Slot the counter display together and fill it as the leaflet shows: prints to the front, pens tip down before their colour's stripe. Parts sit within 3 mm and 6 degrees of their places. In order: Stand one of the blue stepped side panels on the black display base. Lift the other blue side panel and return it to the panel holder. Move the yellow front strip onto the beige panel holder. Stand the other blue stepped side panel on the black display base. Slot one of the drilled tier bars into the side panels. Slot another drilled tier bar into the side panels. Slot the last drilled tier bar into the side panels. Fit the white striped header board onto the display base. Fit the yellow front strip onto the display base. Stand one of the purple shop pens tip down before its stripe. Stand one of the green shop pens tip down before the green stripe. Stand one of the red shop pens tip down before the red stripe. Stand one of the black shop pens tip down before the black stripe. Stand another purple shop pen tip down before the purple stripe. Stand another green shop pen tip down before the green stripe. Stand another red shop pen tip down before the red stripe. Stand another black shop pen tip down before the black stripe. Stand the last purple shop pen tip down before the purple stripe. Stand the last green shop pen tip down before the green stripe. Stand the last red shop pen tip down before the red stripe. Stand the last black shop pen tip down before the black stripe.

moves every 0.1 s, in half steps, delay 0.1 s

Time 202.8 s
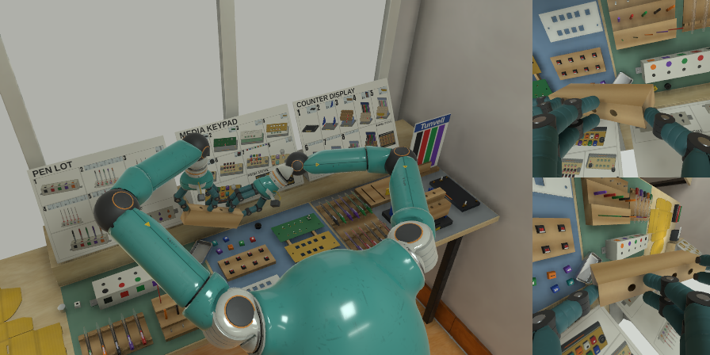C539 R482761533422558477450420466050t500466645i512533647m488533647e601719536 L455744517493599513402496478050t500535646i512467647m488468646e427680442

Lt500489498 B498462501
B497463500
B497463500
R494492494t500510499 B498464501
B498466501
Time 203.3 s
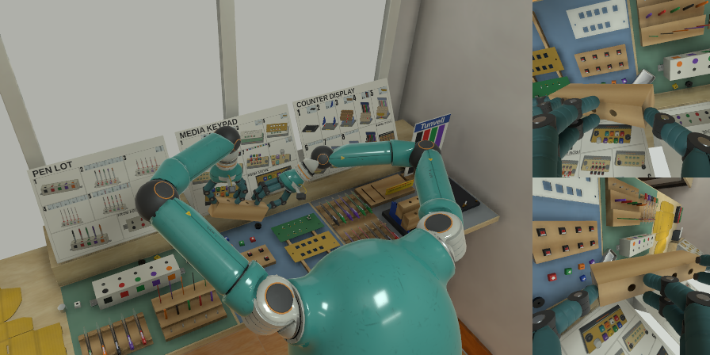C539 R501761541422558477450420466050t500466645i512533647m488533647e621719545 L474744525493599513402496478050t500534645i512467647m488468646e446680450

B498467500
B498469500
Lt500490499 B498470501
B498472501
Rt500512498 B498474500
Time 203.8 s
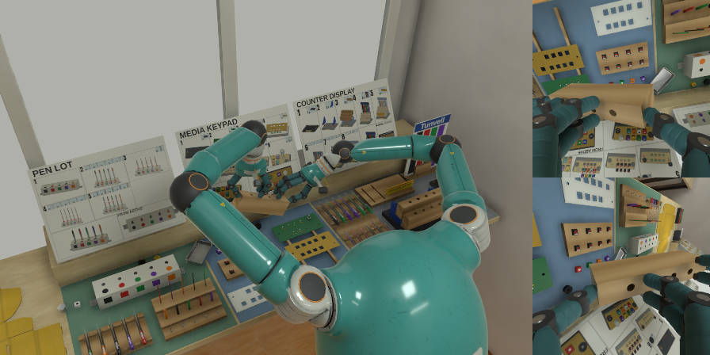C539 R518761547422558476450420466051t500465646i512533647m488533647e637719552 L491744532493599513403496478049t500534645i512467647m488468646e463680457

B498476500
B498478500
B498480501
B499482501
B499484500
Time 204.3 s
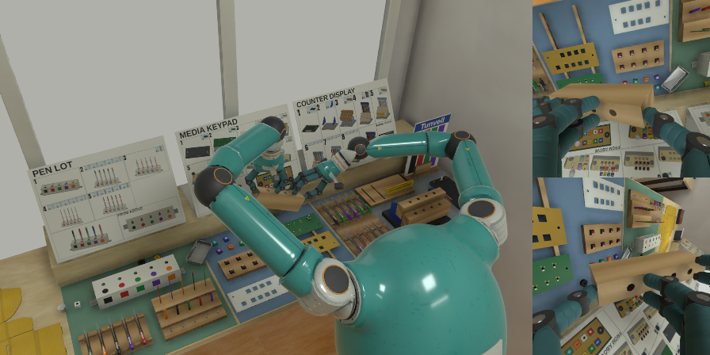C539 R530761552422558476450420466051t500465646i512533647m488533647e649719557 L503744536493599513403496478049t500534646i512467647m488468646e475680461

Rt500513497 B499487500
Lt500491498 B499490500
B500492500
L504502501501502499500 B500495500
hold
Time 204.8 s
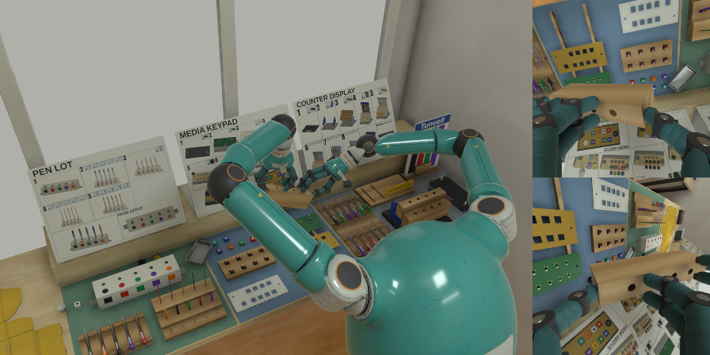C539 R536761555422558476450420466050t500466645i512533647m488533647e656719559 L509744539493599513403496478050t500534646i512467647m488468646e481680464

hold
R496492496501498501500 L510504501
R518494504503498497500 L530510510503502492500
R545494514506500491500t500511498 L552518518506502486500
R565494522507500487500 L571524525508502483500
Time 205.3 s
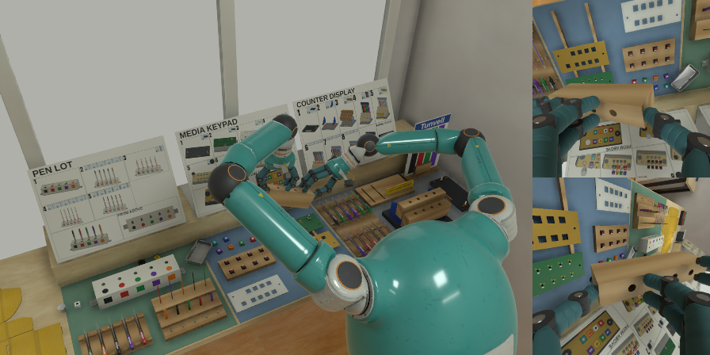C539 R539761556424560477449422465049t500466645i512533647m488533647e657718559 L511745540495599514402498478050t500534645i512467647m488468646e482680465

R576494525508500486500 L581528526511502480500
R579496525510500484500 L585530528511502480500e513514530
R579496525510498482500 L586532529511502477500e516514532
R581496526510498482500 L589532532511502477500
R579500525508498483500t500511499 L589532532511502477500
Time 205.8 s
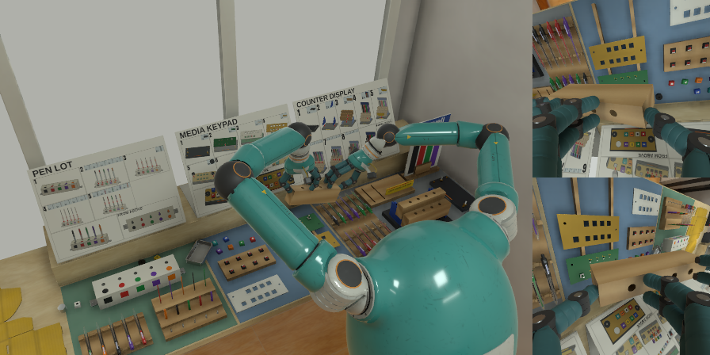C539 R561762564434573483437434458049t500466645i512533647m488533647e671711556 L531752547510597522404515479050t500535645i512467647m488468646e484684472

R578498524508498483500 L589528532513502479500
R578500524510500482500 L591532531513502479500t500489499e520526537
R576498525510500482500 L591530531513502476500e523526537
R576498525508498483500t500512498 L592526532513502476500e527528538
R578498526507498484500 L594524536511502480500t500488498e536528544
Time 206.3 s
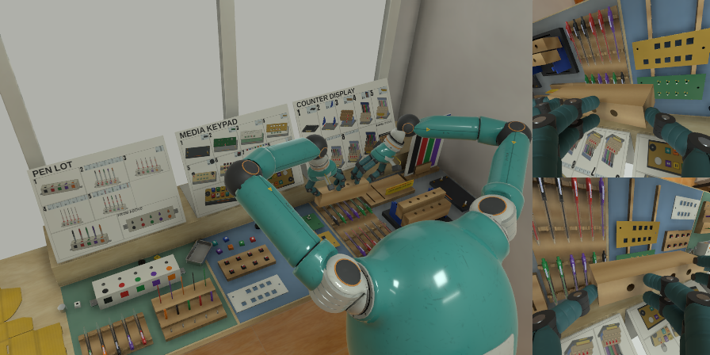C539 R584763572449585491426451453051t500465646i512533647m488533647e684706550 L554761555528591531408535481051t500536646i512467647m488468646e490690482

R581502529506498489500 L598518538510502484500e548524548
R585504531503498494500 L602512539t500487498e562518551
R589502532t500513497 L606502540e578510552
R589504532 L608502542e585512550
R588502533 L606498543e589512543
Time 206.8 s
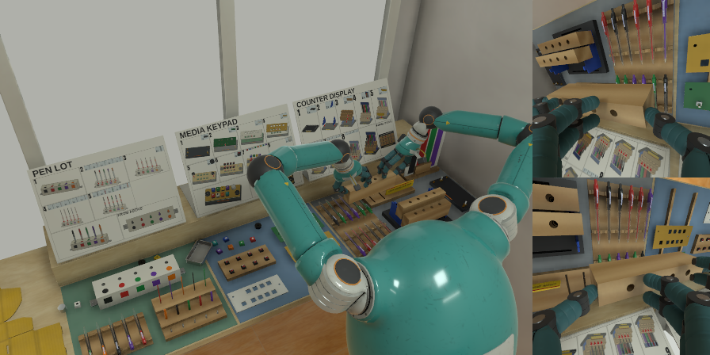C539 R609764582457590495422461451051t500465646i512533647m488533647e695704542 L578766564536586536412544483051t500535646i512467647m488468646e504695494

R586498535 L605494542e592516538
R588498533 L606494540t500487497e596522533
R588502533 L608498542e602528528
R585504533 L603500540t500487497e603532521
R568516528 L589512535e593536514
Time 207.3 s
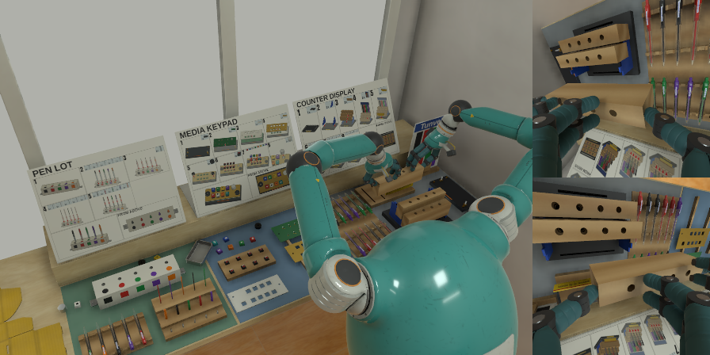C539 R635764593457590495422461451050t500466645i512533647m488533647e703703535 L604766576536586535412544483050t500534645i512467647m488468646e530701505

R548532520 L569530527
R524542510 L543542517t500488498
R504544501 L523542508
R493530496 L513526504
Rt500513498
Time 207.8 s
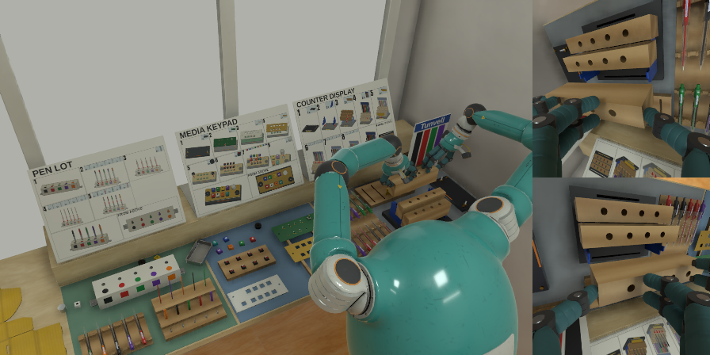C539 R649772599457590495423461451050t500466645i512533647m488533647e704706534 L617774581536586536412544483049t500534645i512467647m488468646e546710507

hold
hold
R490502496 L510498501501502496500
R496504490 L516500496
R504506479 L524502484501500499500t500488499
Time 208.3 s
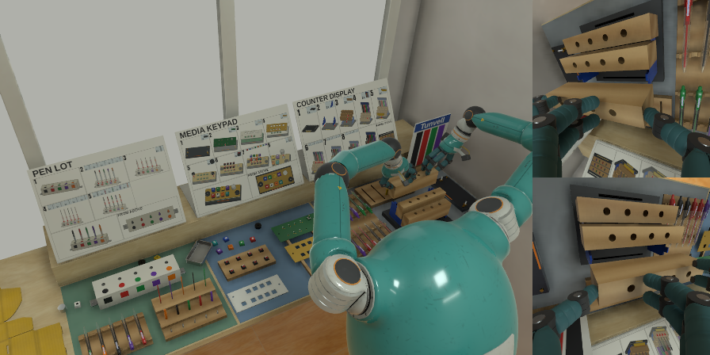C539 R649774599457590495422461451050t500466645i512533647m488533647e704706534 L618776581537586536412544484049t500534645i512467647m488468646e546711507

R507510476499498504500 L528506480503500500500
R503514483 L524510487
R496516490 L517514494
R490518493500498503500 L511516500t500488498
R489514494 L510510501
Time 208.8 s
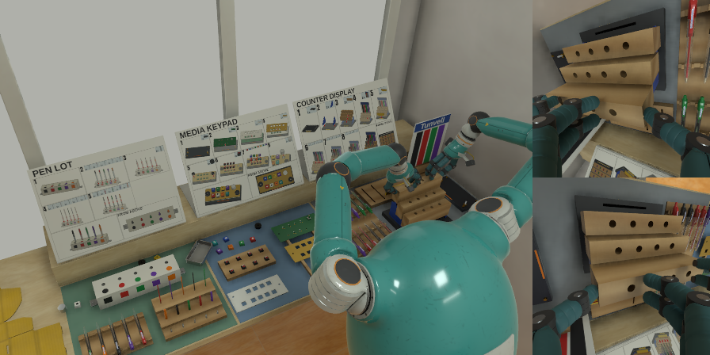C539 R652777596457590495423460450050t500466645i512533647m488533647e706705532 L621779578535586536412543483050t500534646i512467647m488468646e547711507

L510502501
hold
hold
R489504494 L508500500501500499500
R489508494499498504500 L508502500503500500500
R489510494 L508504500e508496500
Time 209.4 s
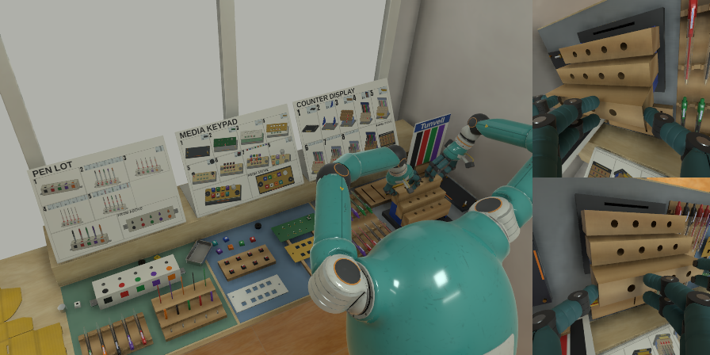C539 R652779596457590496423461450050t500466645i512533647m488533647e706706532 L621780578535586537411543483050t500534646i512467647m488468646e547712507

R487510496499498504500t500512498 L510506501501502499500
R487510496 L510508501t500489497
R489510494 L510508501
R489510494 L510508501
R489512494 L510508501
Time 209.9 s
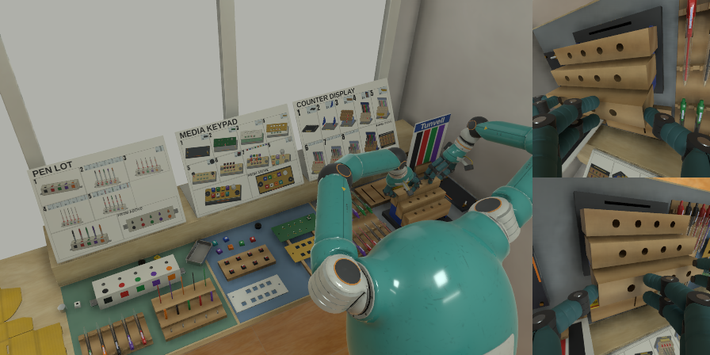C539 R652781596456589496423460450050t500466646i512533647m488533647e706707532 L621782578534587537411542483050t500534645i512467647m488468646e548712507

R490510496 L510506501
Lt500488498
hold
hold
R494502497t500503500i500492500m500491500 L503500497t500489499
R503502500t500501500i500488500m500487500 L496498493
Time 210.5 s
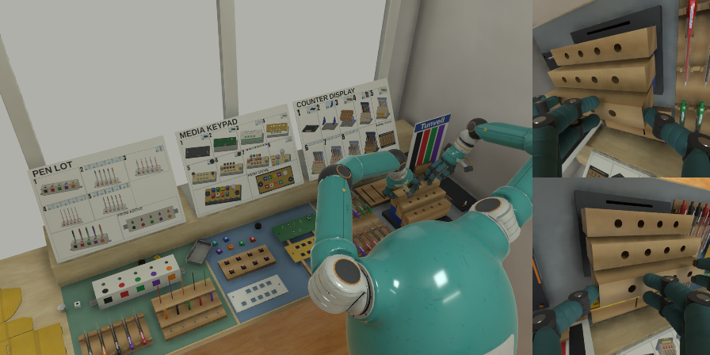C539 R652783596456590496423460450049t500467645i512533647m488533647e706707533 L621784578534586537411542483049t500534645i512467647m488468646e548713507

R506500503t500500501i500488500m500487500 L493496493
R510494504t500503499i500500499m500499499 L490490493t500494499
R510476504t500510498i500498498m500498498 L491472494t500498500
R507458504t500522494i500489496m500489495 L490456496t500504501
R500450508503496497500t500525492i500483495m500483494 L479450490t500508501e473458493
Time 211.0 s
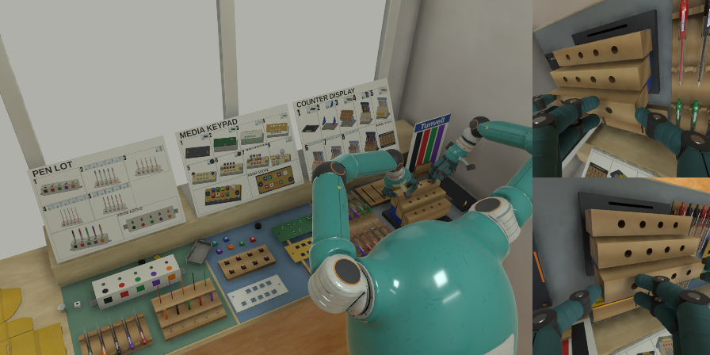C539 R654780597455589495424458450035t500470645i512523646m488522646e706707533 L619781576535586537411543484040t500524644i512467647m488468646e544710507

R490450516507492493500t500500502i500499502m500499502 L463454478499502499500t500508501e453452490
R469456531517478480500t500496505i500503504m500505504 L431466462497504500500t500506500e418452483
R454466547527466467500t500498503i500501502m500502502 L401482447496504499500e388460477
R447474551528460460500t500499502i500501501m500502501 L388488440496504499500e378466464
R451476547528460457500t500499501 L388488437496506499500e381474455
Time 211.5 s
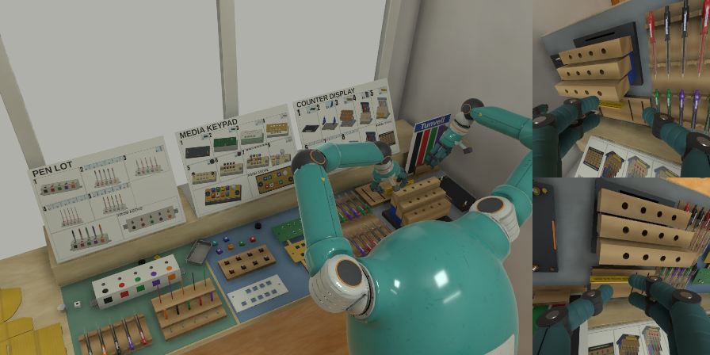C539 R649769604468595500429476434016t500483645i512516646m488515646e701705537 L604770568536586536411544485049t500533645i512467647m488468646e526698503

R458480543524458456500e437490544 L391486437496506499500e387480447
R462488538518458456500 L389492436496506499500e391490440
R463484537517458455500 L388486440496506499500e395494430
R468488533512458453500 L389490438493506499500e401504424
R472488534508458452500 L389490438496506499500e409504416
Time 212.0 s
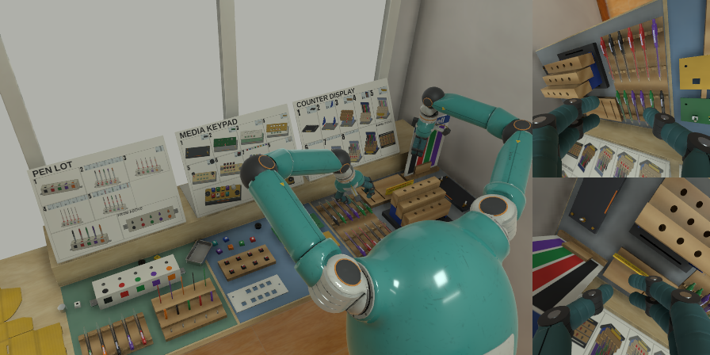C539 R638764616506599516461517410017t500482646i512516647m488516646e683704549 L573766551540586532411545488049t500534645i512467647m488468646e495692487

R476488535505460449500 L389488438496506499500e415506407
R479488533501462448500 L388488437496506499500e423512401
R482490533498464448500 L389490438496506499500e433518400
R486486534495464448500 L391486440496506499500e447514400
R489490534491466446500 L395490441496504499500e457514401
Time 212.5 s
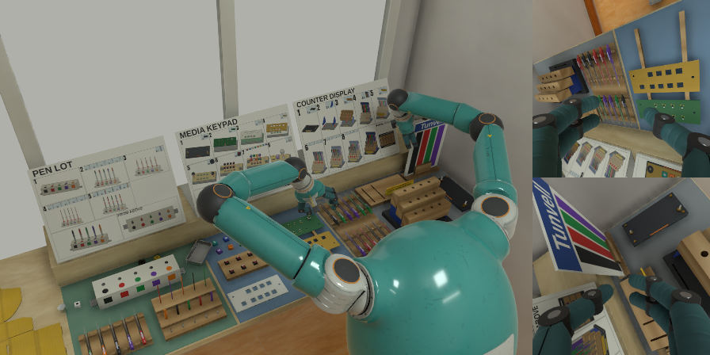C539 R633760625542586528509527404017t500482646i512516647m488516646e662704557 L543763533543586527412546492049t500534645i512467647m488468646e472695461

R492488534490470448500 L409490450496504499500e470510414
R494490528488474452500 L423494458496504499500e483506435
R496490524490480459500 L440492469
R499498518490486468500 L457496475497502500500
R499494510494494483500 L476496487
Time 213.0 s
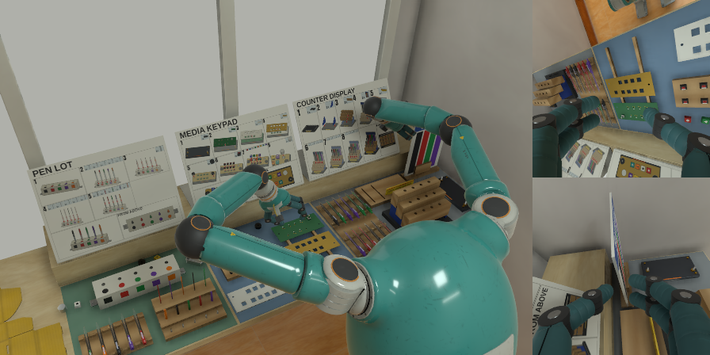C539 R631757634569563536543505410017t500482646i512516647m488516646e641708559 L519761520545586523412547494049t500534645i512467647m488468646e464697439

R500498503
L500500500
hold
hold
hold
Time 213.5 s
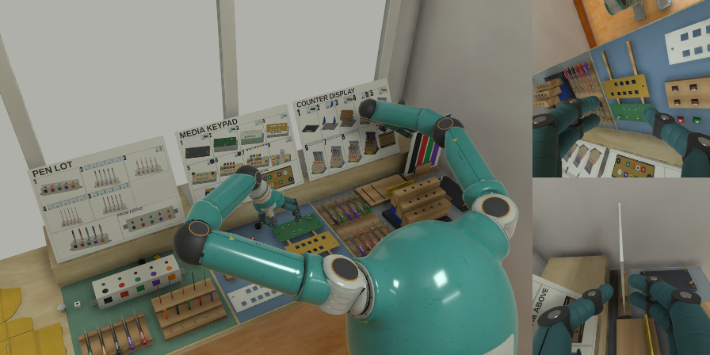C539 R631756635572559536545500411017t500482646i512516647m488516646e638709559 L516760518545586523412547494049t500534645i512467647m488468646e464697436

R507510504
R517518508501498501500
R523522508
R523520508
R521520510
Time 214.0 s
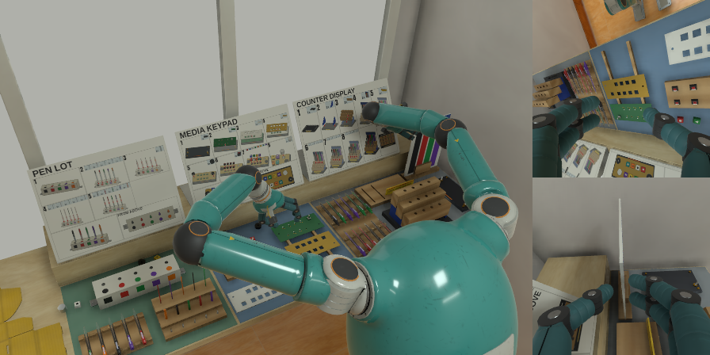C539 R635760637572559537546500411017t500482646i512516647m488516646e640710559 L516760518545586522412547494049t500534645i512467647m488468646e464697436

R521518510
R523518511
R523518511
R513510507
hold
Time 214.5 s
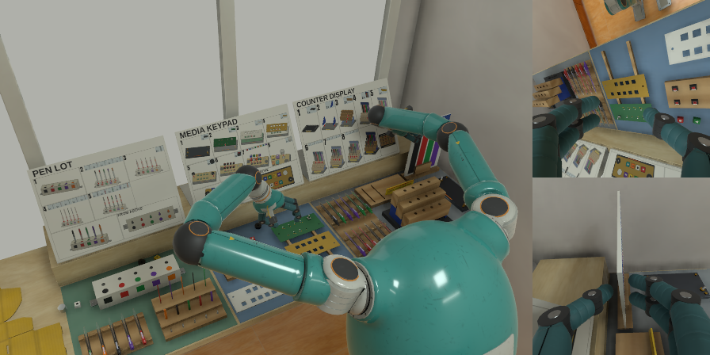C539 R641765640572559537546500411017t500482646i512516647m488516646e643713560 L516760518545586522412547494049t500534645i512467647m488468646e464697436

hold
hold
Rt500504500i500496500m500496500
Rt500505500i500495500
Rt500505500i500495500m500495500
Rt500505500i500495500m500495500
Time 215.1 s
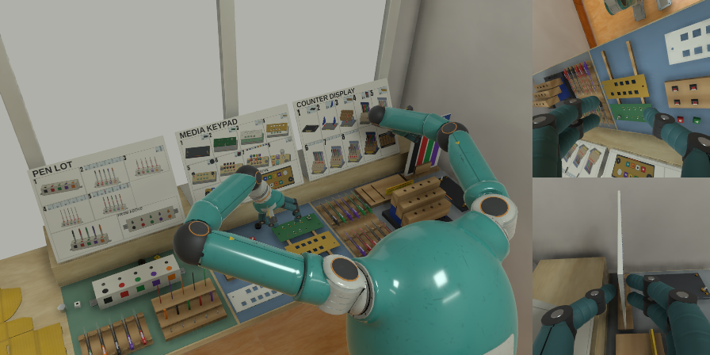C539 R641765640572559537546500411012t500485646i512514647m488514646e643713560 L516760518545586522412547494049t500534645i512467647m488468646e464697436

Rt500505500i500495500m500495500
Rt500505500i500495500m500495500
R500498500t500505500i500494500m500495500
R500478500t500505498i500496499m500497499
R500458500t500513493i500490495m500491495
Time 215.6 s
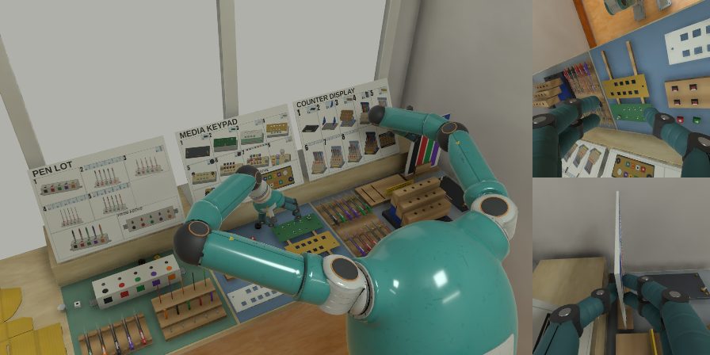C539 R641765640572559537546500411001t500490647i512508648m488509647e643713560 L516760518545586522412547494049t500534645i512467647m488468646e464697436

R500446500t500521488i500484491m500485492
R500446497t500522487i500482490m500483491
R497446494t500522487i500481490m500483492
R489452486500502497500
R463468452500504494500
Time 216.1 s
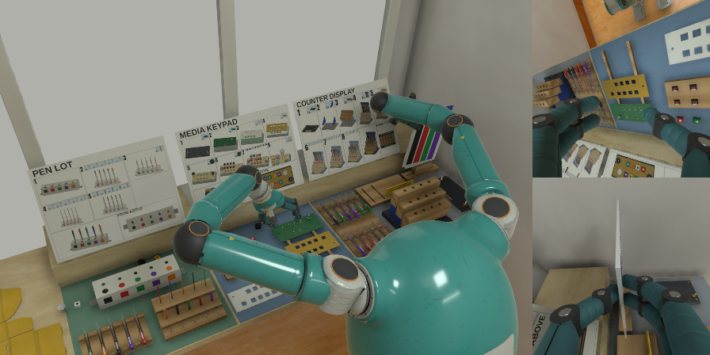C539 R640750639572559537546500411000t500492645i512507647m488507646e644706559 L516760518545586522412547494049t500534645i512467647m488468646e464697436

R437486421501504490500
R426500407503504489500e477472492
R426510404501504490500e458460486
R430516400500504492500e446452480
R436518397500504494500e440450475
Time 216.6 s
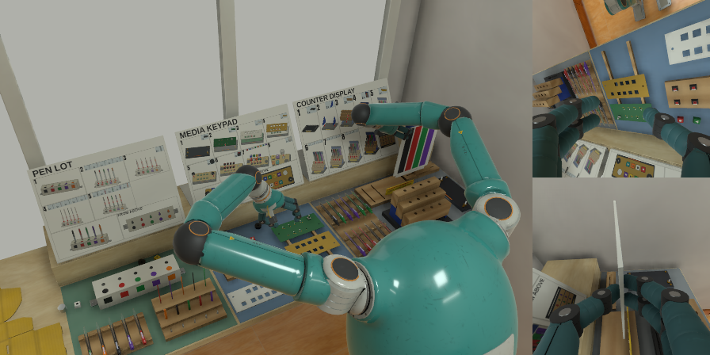C539 R623748616577552536544498410000t500493645i512507647m488508646e639698557 L516760518545586522412547494049t500534645i512467647m488468646e464697436

R443520396501504496500e445460476
R451520398500504497500e449466475
R473528420497504497500e465484485
R491526446e484494493
R504536465
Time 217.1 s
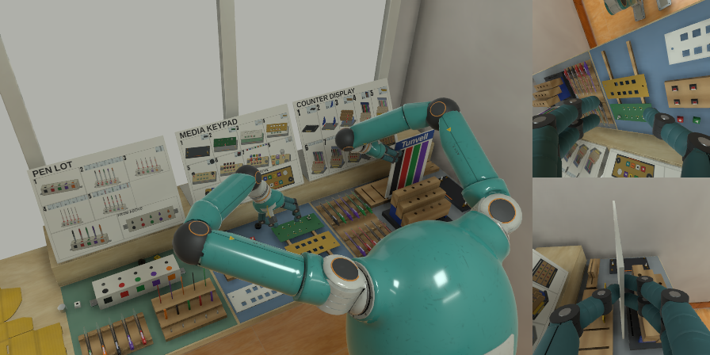C539 R611753593580549535542497409000t500493645i512507647m488508646e627687550 L516760518545586523412547494049t500534645i512467647m488468646e464697436

R507532476500502500500
R506520486
hold
hold
hold
